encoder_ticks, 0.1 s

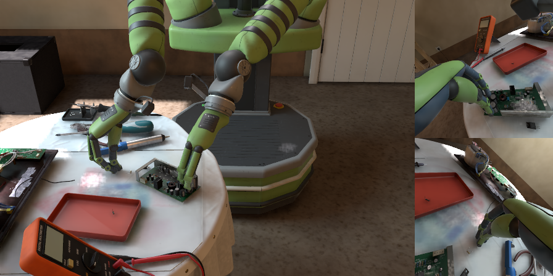R joints -7 64 -13 70 -58 51 109, 779 -310 20, -3 2 -100, 36 -93 -3, 0, tips 15 35 146, 23 45 144, 6 44 144. L joints -12 80 16 51 -63 22 49, 843 -126 41, 3 -24 -97, -98 20 -8, 24, tips 15 -19 147, 24 -55 146, 6 -61 143. Torso joints 276. Camera 1600 -34 604, -85 -6 -52, -6 100 -2
1974,2773,1896,2843,1386,2624,3285,0,15,35,146,23,45,144,6,44,144,1911,2955,2232,2623,1334,2294,2600,24,15,-19,147,24,-55,146,6,-61,143,276

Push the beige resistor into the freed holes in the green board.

1970,2767,1895,2848,1385,2624,3284,0,16,37,146,23,42,143,6,44,143,1911,2957,2229,2624,1333,2290,2603,8,21,-57,144,17,-24,129,6,-48,137,275
